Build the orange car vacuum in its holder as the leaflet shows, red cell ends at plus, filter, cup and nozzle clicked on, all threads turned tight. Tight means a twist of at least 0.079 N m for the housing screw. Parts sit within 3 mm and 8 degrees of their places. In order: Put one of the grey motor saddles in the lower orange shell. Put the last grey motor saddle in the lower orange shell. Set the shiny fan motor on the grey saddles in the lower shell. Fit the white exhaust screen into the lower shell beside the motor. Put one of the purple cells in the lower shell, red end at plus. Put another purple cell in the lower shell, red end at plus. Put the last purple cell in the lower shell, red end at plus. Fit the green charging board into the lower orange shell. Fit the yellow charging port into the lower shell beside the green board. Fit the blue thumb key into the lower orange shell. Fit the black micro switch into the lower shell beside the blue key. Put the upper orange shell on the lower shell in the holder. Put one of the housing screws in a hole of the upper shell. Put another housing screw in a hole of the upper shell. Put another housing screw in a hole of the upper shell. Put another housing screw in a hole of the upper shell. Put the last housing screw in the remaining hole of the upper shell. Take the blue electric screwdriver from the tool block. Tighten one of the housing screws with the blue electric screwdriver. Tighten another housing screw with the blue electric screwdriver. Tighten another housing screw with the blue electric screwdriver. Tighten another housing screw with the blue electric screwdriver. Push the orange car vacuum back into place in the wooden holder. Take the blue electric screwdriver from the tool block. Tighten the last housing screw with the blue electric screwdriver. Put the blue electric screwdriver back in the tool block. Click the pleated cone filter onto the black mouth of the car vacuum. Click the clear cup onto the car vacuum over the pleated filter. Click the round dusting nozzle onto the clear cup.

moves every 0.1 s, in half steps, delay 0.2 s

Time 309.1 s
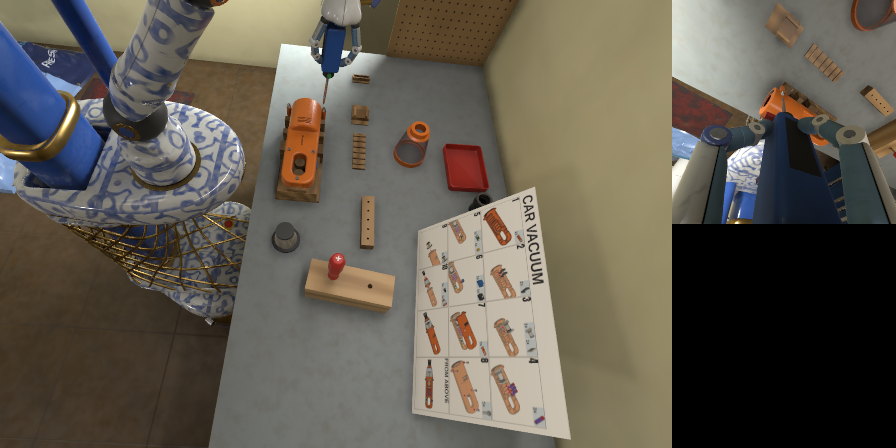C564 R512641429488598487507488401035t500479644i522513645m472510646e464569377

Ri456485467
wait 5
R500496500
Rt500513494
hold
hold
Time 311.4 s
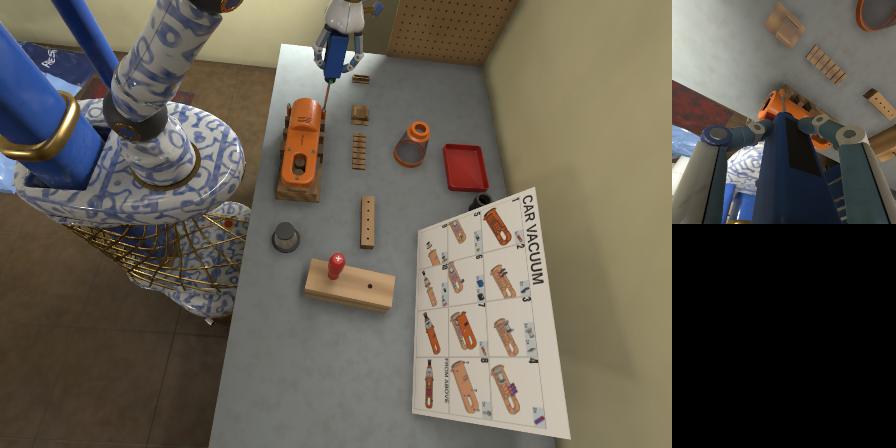C564 R514645429487598487507488401035t500479644i522513645m472510646e467571378

R500498498498500500500t499513494
R500500500496500504500t499513494m552490463
R500500502495500507500t499513494
R500500502495500507500t499513494
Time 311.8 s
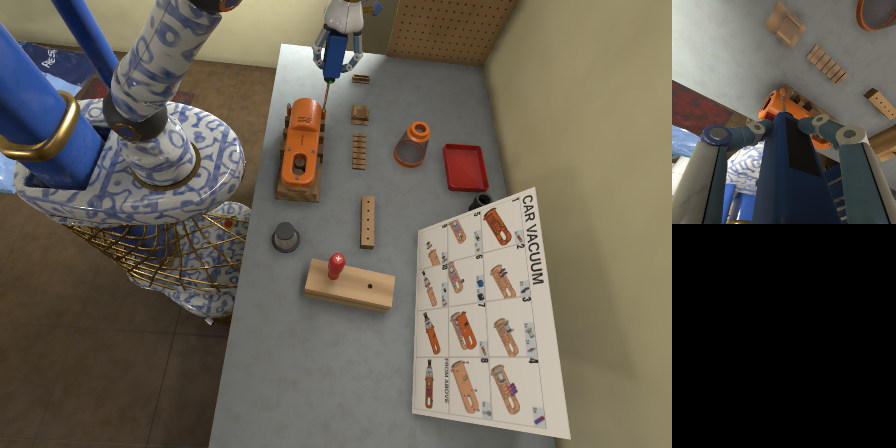C564 R513645429487598487507487401035t500479644i522513645m472510646e467571378

R500502502495500509500t499513494
R498502500495500509500t499512494
R500502500497500508500t499512494
Rt499512495
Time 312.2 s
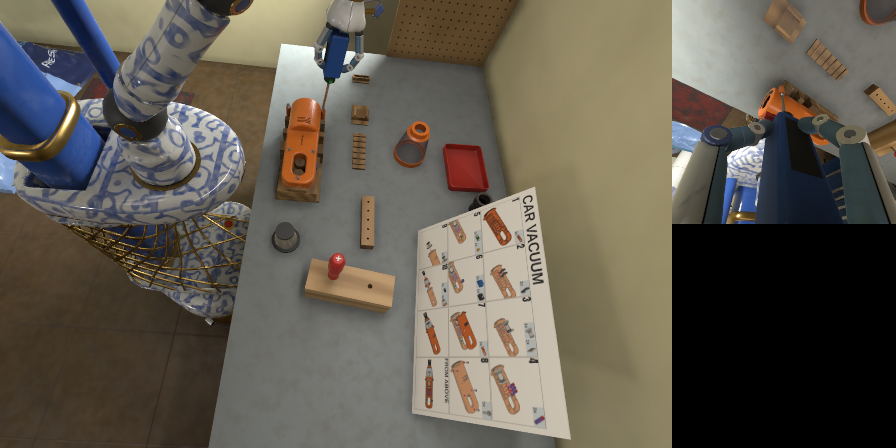C564 R513646429482597483508484402035t500479644i523513645m472511646e470574380

Rt499512495
R496500498498500502500t499511495
Rt499512495
Rt499512495
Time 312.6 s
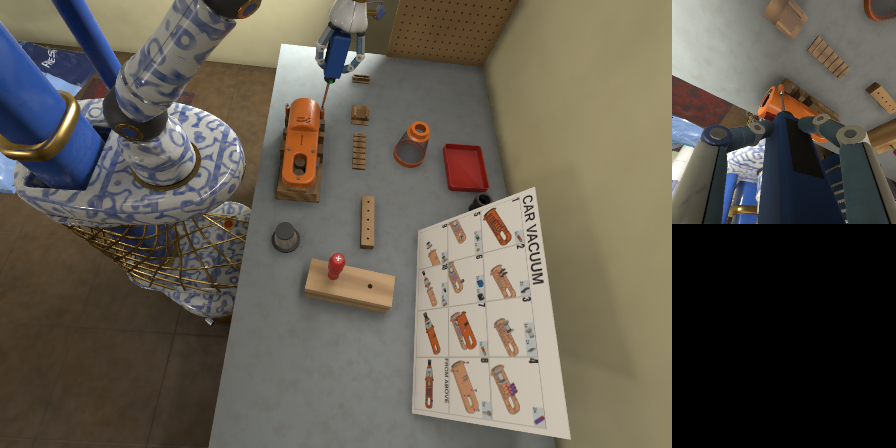C564 R514646429479596482508484402035t500479644i523513645m472511646e471575381

Rt499511495
Rt499511495
Rt499511495
Rt499511495
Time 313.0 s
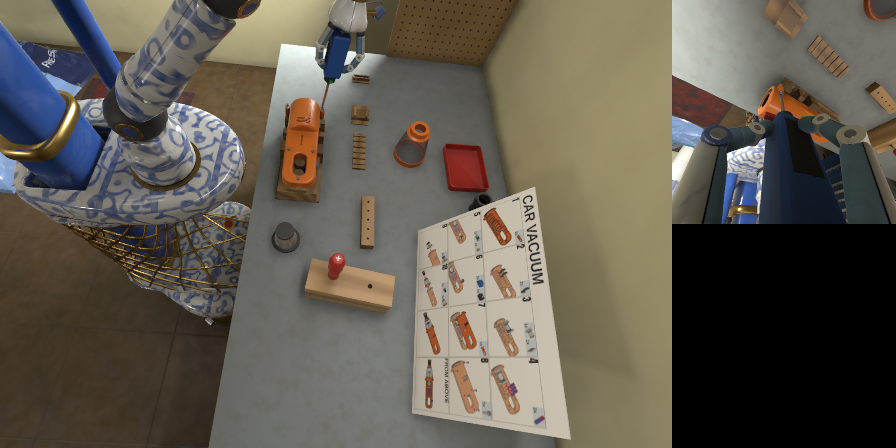C564 R514646429479596482508483402035t500479644i524513645m473512646e471575381

R496502500t499511495
Rt499511496
Rt499511496
Rt499511495
Rt498511495
Rt498511495
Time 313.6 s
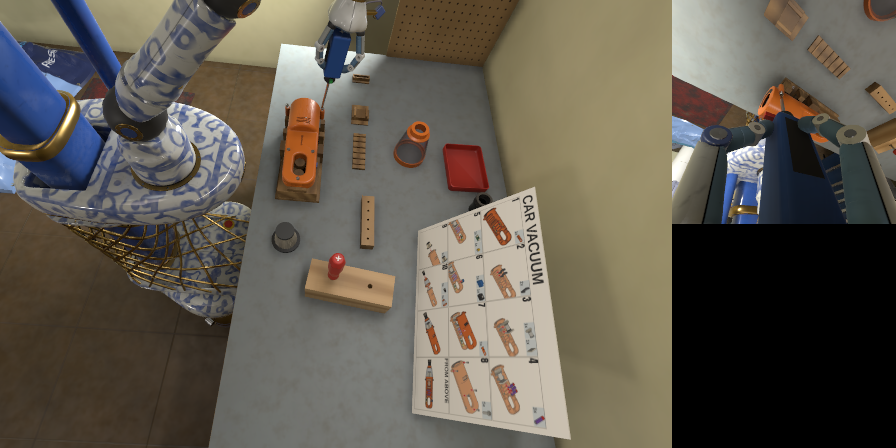C564 R513646430479596482508483402035t500479644i524513645m473512646e471575381

R496502498t498511495
R496502498t498511495
Rt498511495
Rt498511495
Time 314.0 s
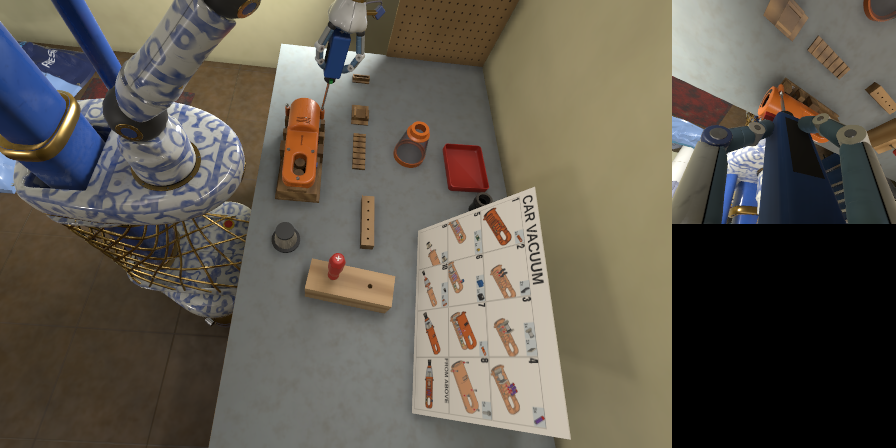C564 R514646430480596482508483402035t500480644i524513645m473512646e471575381

R496502498t498511495i455485467
Rt498511495
Rt498511495
Rt498511495
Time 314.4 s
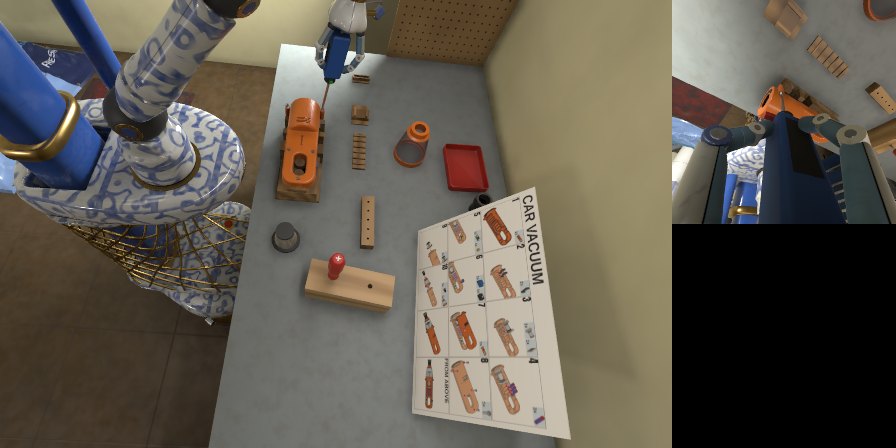C564 R513646429480596482508483402035t500480644i524513645m473512646e471575381

Rt498511495
Rt498511495
R496504498t498511495
Rt498511495
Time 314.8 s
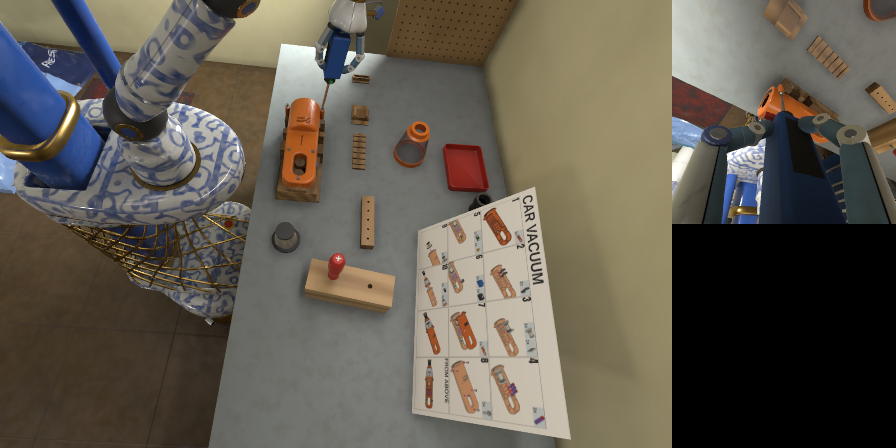C564 R513646429480596482508483402035t500480644i524513645m473512646e471575381

Rt498511495
Rt498511495
Rt498511495
Rt498511495
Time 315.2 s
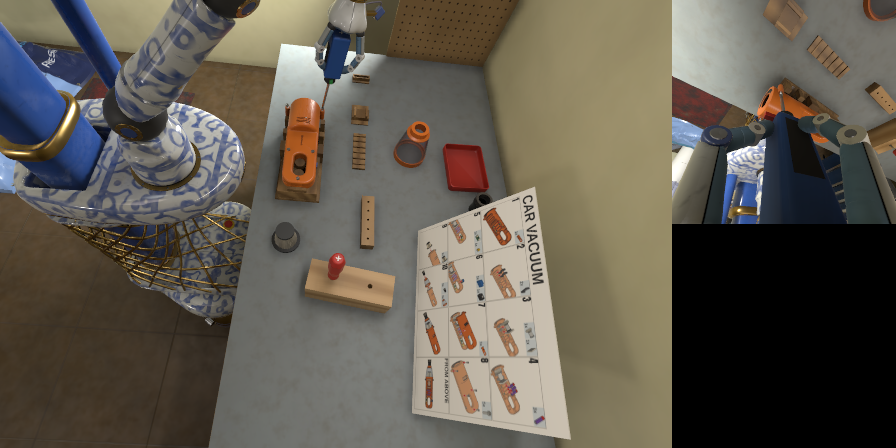C564 R513646429480596482508483402035t500480644i524513645m473512646e471575381

Rt498511495
Rt498511495
Rt498511495
Rt498511495
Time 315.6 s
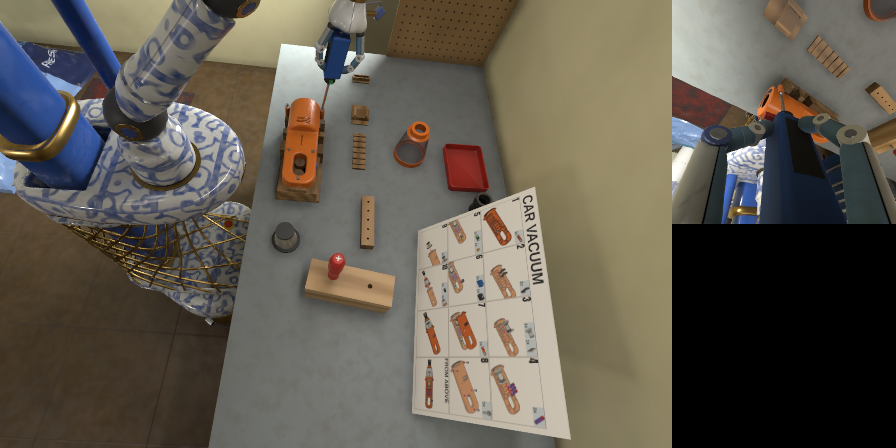C564 R513646429480596482508483402035t500480644i524513645m473512646e471575381

Rt498511495
Rt498511495
Rt498511495
Rt498511495
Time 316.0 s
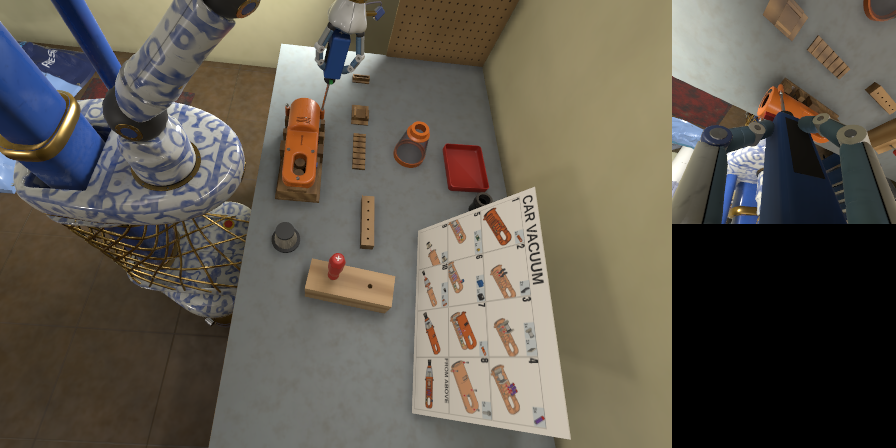C564 R513646429480596482508483402035t500480644i524513645m473512646e471575381

Rt498511495
Rt498511495
Rt498511495
Rt498511495
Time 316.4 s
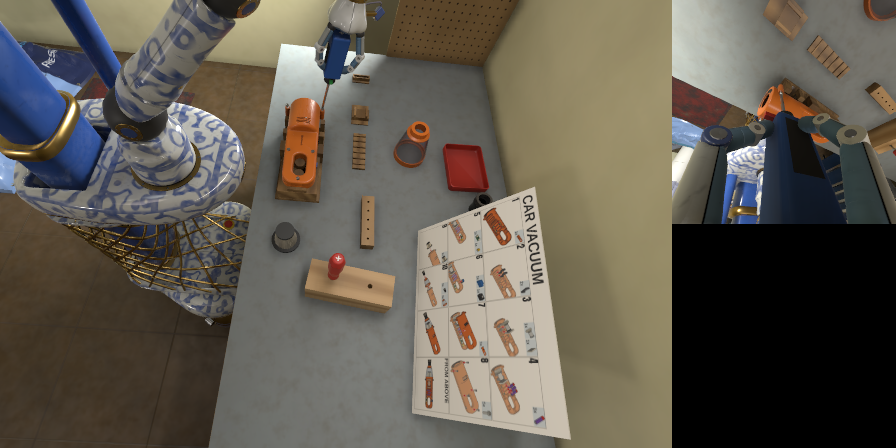C564 R513646429480596482508483402035t500480644i524513645m473512646e471575381

Rt498511495
Rt498511495
Rt498511495
Rt498511495
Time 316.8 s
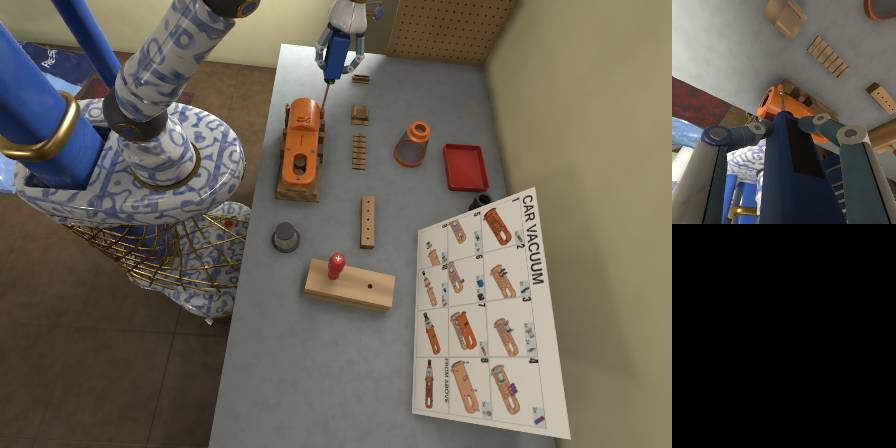C564 R513646429480596482508483402035t500480644i524513645m473512646e471575381

Rt498511495
Rt498511495
Rt498511495
Rt498511495
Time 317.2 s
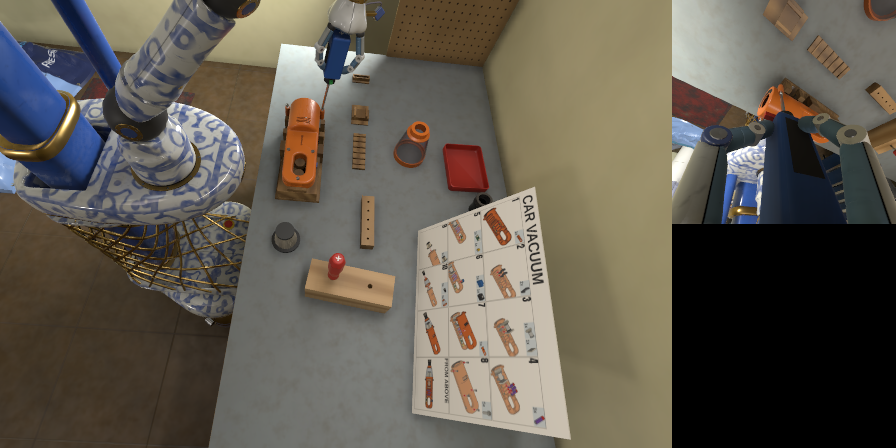C564 R513646429480596482508483402035t500480644i524513645m473512646e471575381

Rt498511495
Rt498511495
Rt498511495
Rt498511495
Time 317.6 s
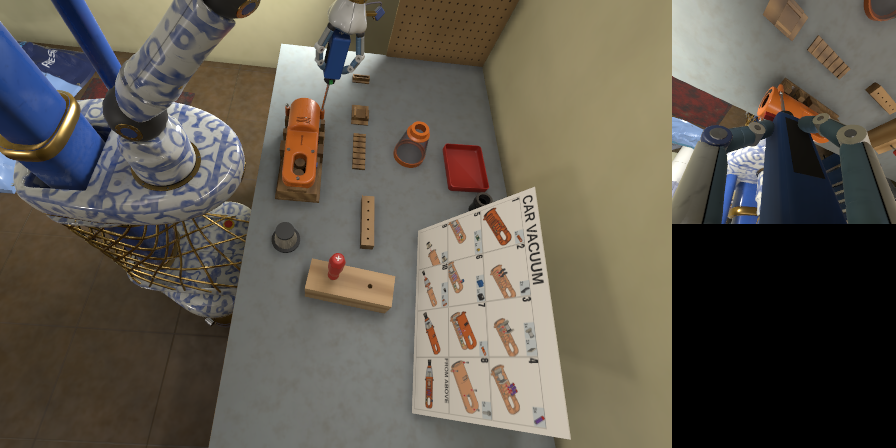C564 R513646429480596482508483402035t500480644i524513645m473512646e471575381

Rt498511495
Rt498511495
R496502498498500504500t498511495
Rt498511495
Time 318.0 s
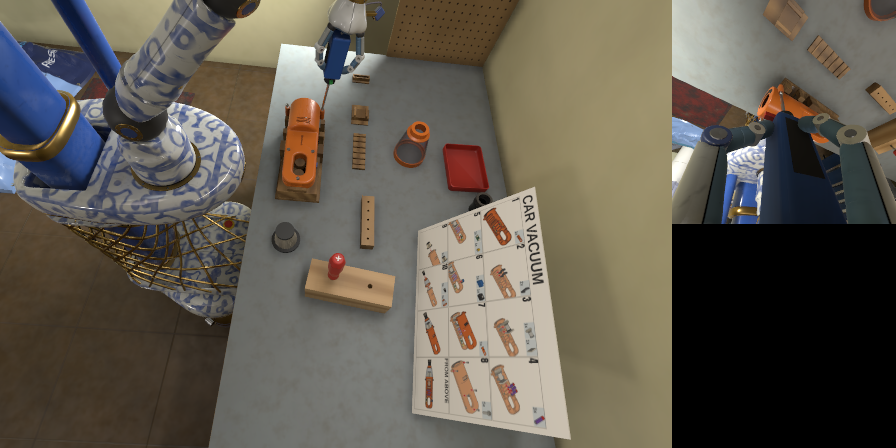C564 R513646429480596482508483402035t500480644i524513645m473512646e471575381

R498502500499500506500t498511495
Rt498511495
R496502498498500504500t498511495
Rt498511495
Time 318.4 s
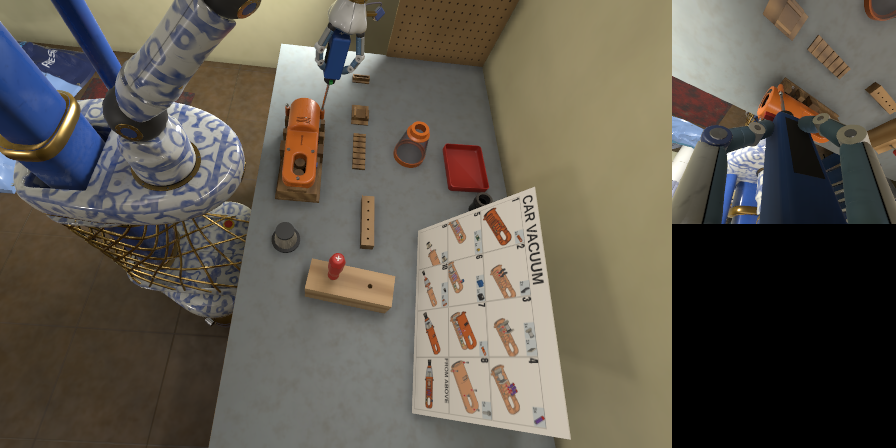C564 R514646429479596482508483402035t500480644i524513645m473512646e471576381

Rt498511495
Rt498511495
Rt498511495
Rt498511495
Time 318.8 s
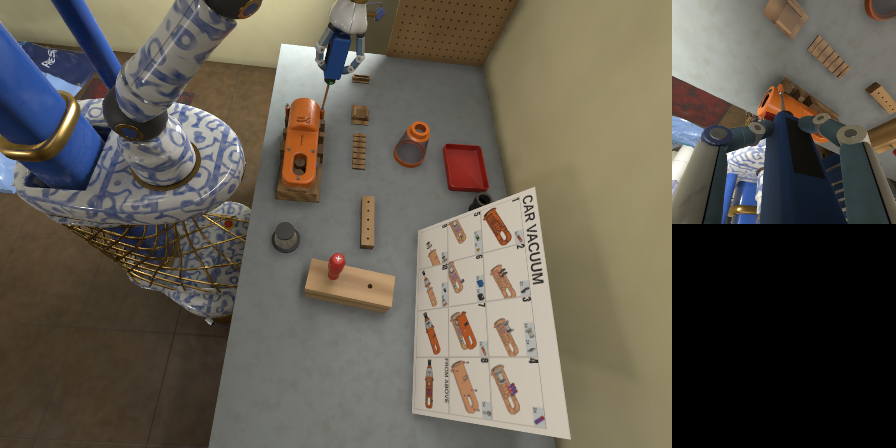C564 R514646429479596481509483402035t500480644i524513645m473512646e471576381

Rt498511495
Rt498511495
Rt498511495
Rt498511495
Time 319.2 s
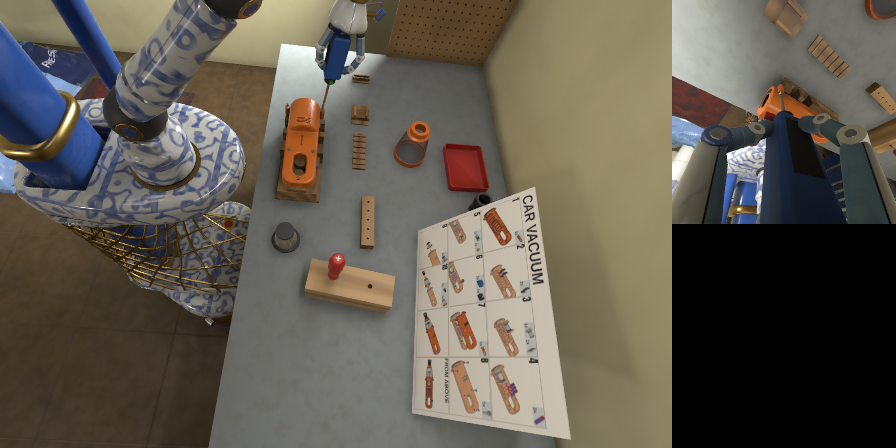C564 R514646429479596481509483402035t500480644i524513645m473512646e471576381

Rt498511495
R496504498t498511495
Rt498511495
Rt498511495
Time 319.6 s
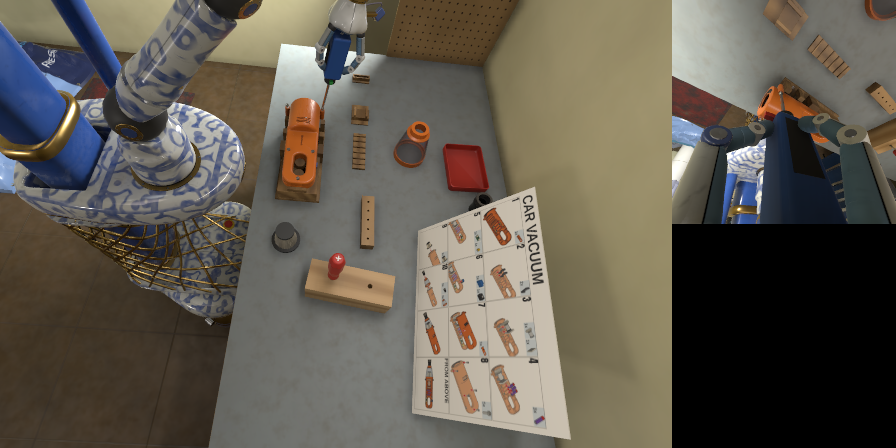C564 R514646429479596481509483402035t500480644i524513645m473512646e471576381

Rt498511495
Rt498511495
Rt498511495
Rt498511495
